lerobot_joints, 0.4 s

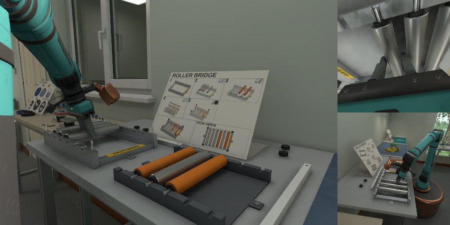R joints -38 4 103 -16 64 64, 613 366 47, 28 -10 -95, 33 95 0, 38. Camera 14 -207 248, 91 39 -16, 39 -92 -1
{"j1.pos": -38.5, "j2.pos": 3.7, "j3.pos": 103.1, "j4.pos": -16.5, "j5.pos": 64.3, "j6.pos": 63.6, "grip.pos": 35}

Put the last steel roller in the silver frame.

{"j1.pos": -38.4, "j2.pos": 3.6, "j3.pos": 103.2, "j4.pos": -16.4, "j5.pos": 64.4, "j6.pos": 63.5, "grip.pos": 35}
